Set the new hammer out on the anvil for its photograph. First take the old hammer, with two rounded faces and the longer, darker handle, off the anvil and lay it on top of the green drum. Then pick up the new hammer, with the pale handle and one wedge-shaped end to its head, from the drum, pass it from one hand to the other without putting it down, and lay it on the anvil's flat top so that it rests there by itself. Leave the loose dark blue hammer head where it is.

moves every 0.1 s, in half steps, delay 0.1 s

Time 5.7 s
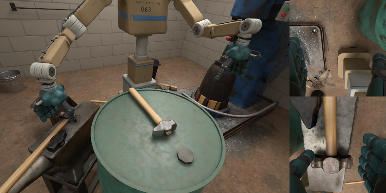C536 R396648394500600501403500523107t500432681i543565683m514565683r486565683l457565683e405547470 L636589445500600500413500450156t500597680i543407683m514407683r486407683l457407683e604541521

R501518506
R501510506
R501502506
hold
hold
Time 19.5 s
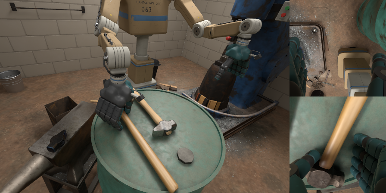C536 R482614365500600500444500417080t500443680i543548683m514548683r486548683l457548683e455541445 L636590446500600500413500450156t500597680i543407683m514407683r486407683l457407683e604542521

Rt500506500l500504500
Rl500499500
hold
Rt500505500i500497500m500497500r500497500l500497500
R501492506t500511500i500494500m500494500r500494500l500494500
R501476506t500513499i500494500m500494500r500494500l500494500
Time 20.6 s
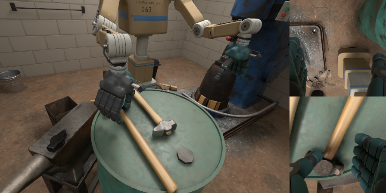C536 R482602366500600499443499418072t500450680i543548683m514548683r486548683l457548683e453540444 L636589446500600500413500450156t500597680i543407683m514407683r486407683l457407683e604542521

R501496506
hold
hold
R505478507500502500500
R516466509500506500500t500503500i500497500m500497500r500497500l500497500
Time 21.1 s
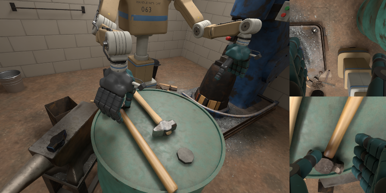C536 R482602366500600500443500418074t500449680i543548683m514548683r486548683l457548683e453540444 L636589446500600500413500450156t500597680i543407683m514407683r486407683l457407683e604542521

R545468513500514500500t500505500i500495500m500495500r500495500l500495500
R570482520500522502500
R588490526500528502500t500505500i500495500m500495500r500495500l500495500
R592494529500532502500t500505500i500495500m500495500r500495500l500495500
R584500528500532502500t500501500i500500501m500500501r500500501l500500501
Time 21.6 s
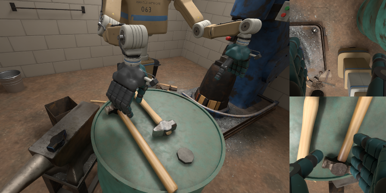C536 R496597369500600500431500428065t500453680i543544683m514544683r486544683l457544683e461539444 L636590446500600500413500450156t500597680i543407683m514407683r486407683l457407683e604542521

R573506526498528502500t500507499i500498500m500498500r500498500l500498500
R556510521496522501500t500502500i500498500m500498500r500498500l500498500
R543510517498516500500t500505499
R531508515498512500500t500511498i500494499m500494499r500494499l500494499
R524504512498510498500t500503500i500499500m500499500r500499500l500499500
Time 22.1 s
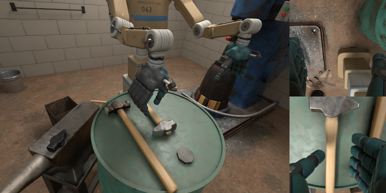C536 R515600374497600499415497447058t500457680i543540684m514540684r486540684l457540684e475540447 L636590446500600500413500450156t500597680i543407683m514407683r486407683l457407683e604542521

R512502508t500499501
Rt500496501
hold
hold
R501506504t500499500i500499500m500499500r500499500l500499500
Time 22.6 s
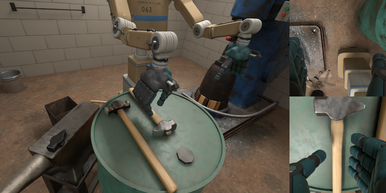C536 R518601375498600499413497451055t500459680i543539684m514539684r486539684l457539684e477540448 L636590446500600500413500450156t500597680i543407683m514407683r486407683l457407683e604542521

R503518504t500502500i500497500m500497500r500497500l500497500
R502526502t500503500i500499500m500499500r500499500l500499500
R500528502t500502500i500498500m500498500r500498500l500498500
R501524504498498500500t500503500
R499520506t500509498i500495499m500495499r500495499l500495499
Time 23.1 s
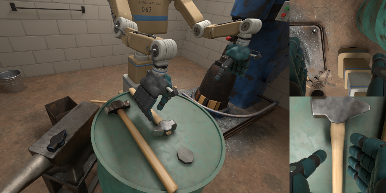C536 R519609374498600499413497450051t500460680i543537683m514537683r486537683l457537683e479540448 L636590446500600500413500450156t500597680i543407683m514407683r486407683l457407683e604542521

R497514507t500504500i500495500m500495500r500495500l500495500
R497508507t500508498i500497499m500497499r500497499l500497499
Rt500500501i500499501m500499501r500499501l500499501
R497496505t500504500i500499500m500499500r500499500l500499500
Rt500509498i500496499m500496499r500496499l500496499
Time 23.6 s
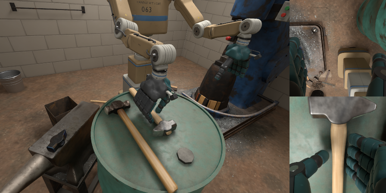C536 R519612375497600498414497450041t500466679i543533683m514533683r486533683l457533683e479540449 L636590446500600500413500450156t500597680i543407683m514407683r486407683l457407683e604542521

R499496504t500503501i500496500m500496500r500496500l500496500
Rt500507501i500491500m500491500r500491500l500491500
Rt500509502i500490501m500490501r500490501l500490501
Rt500509501i500489501m500489501r500489501l500489501
Rt500505498i500500499m500500499r500500499l500500499
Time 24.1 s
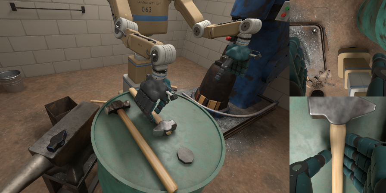C536 R519612374497600498413497450026t500473681i543524684m514524684r486524684l457524684e479540448 L636590446500600500413500450156t500597680i543407683m514407683r486407683l457407683e604542521

Rt500514493i500497497m500497497r500497497l500497497
Rt500524489i500493496m500493496r500493496l500493496
hold
R497494507500500500500t500523491i500488497m500488497r500488497l500488497
hold
hold
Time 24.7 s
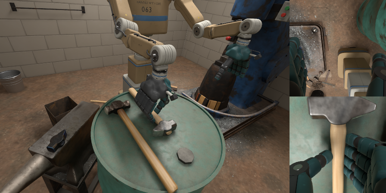C536 R519612374497600498413497450024t500475679i543525683m514525683r486525683l457525683e479540449 L636590446500600500413500450156t500597680i543407683m514407683r486407683l457407683e604542521

R499490506502500500500t500523490
R499488506504500501500
R499484506505500503500
R499482508507500503500
R509484519506506501500
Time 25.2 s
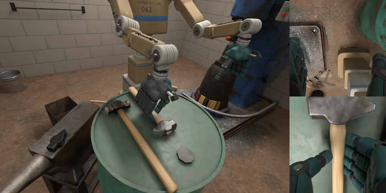C536 R519611374495600502413497450024t500475679i543525683m514525683r486525683l457525683e482536447 L636590446500600500413500450156t500597680i543407683m514407683r486407683l457407683e604542521

R520486531502514502500
R527490542500516502500
R532492545500516500500
R534492547502516498500
R536492547502516498500
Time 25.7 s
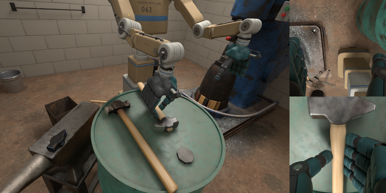C536 R527610383495600504406496465024t500475679i543525683m514525683r486525683l457525683e484541451 L636590446500600501413500450156t500597680i543407683m514407683r486407683l457407683e604542521

R536492547500516500500
R536490547500514500500
R536490547500512498500
R534490547500512498500
R534492547500510500500
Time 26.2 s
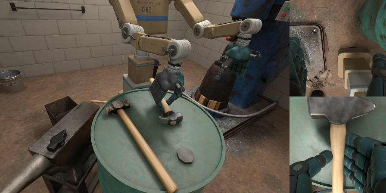C536 R536610393496600504402497478024t500475679i543525683m514525683r486525683l457525683e487546456 L636590446500600501413500450156t500597680i543407683m514407683r486407683l457407683e604542521

R534492547500510500500
R535494549500508498500
R530494548500506498500
R528494546500504498500
R525496542500504500500
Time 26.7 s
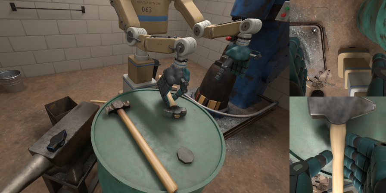C536 R545610405496600504401497488024t500475679i543525683m514525683r486525683l457525683e492551464 L636590446500600500413500450156t500597680i543407683m514407683r486407683l457407683e604542521

R520496535
R515494530500498498500
R510494525498498498500
R505494519
R502494512
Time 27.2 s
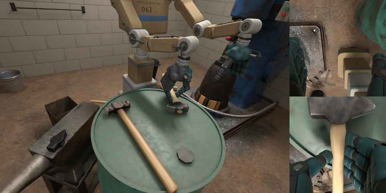C536 R550610412496600503401496489024t500475679i543525683m514525683r486525683l457525683e496554471 L636590446500600500413500450156t500597680i543407683m514407683r486407683l457407683e604542521

hold
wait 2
R498496502
R498504502t500517494i500491497m500491497r500492498l500491497
Rt500506498i500497499m500497499r500497499l500497499
Rt500499500i500501500m500501500r500501500l500501500
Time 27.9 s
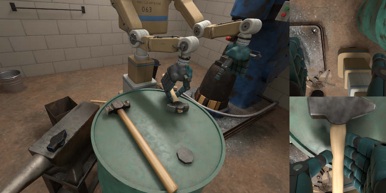C536 R551611413496600503401496489024t500475679i543525683m514525683r486525683l457525683e496555472 L636590446500600500413500450156t500597680i543407683m514407683r486407683l457407683e604542521

Rt500498500i500502500m500502500r500502500l500502500
Rt500498500i500502500m500502500r500502500l500502500
Rt500497500i500502500m500502500r500502500l500502500
Rt500493500i500506500m500505500r500505500l500505500
Rt500489501i500511500m500509500r500509500l500509500
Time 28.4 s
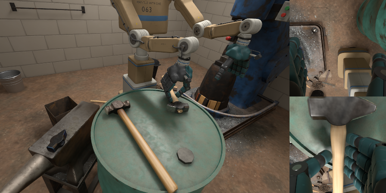C536 R551611413496600503401497489031t500472679i543529684m514529684r486529684l457529684e496555472 L636590446500600500413500450156t500597680i543407683m514407683r486407683l457407683e604542521

Rt500489501
Ri500505500m500505500r500505500l500505500
hold
hold
hold
hold
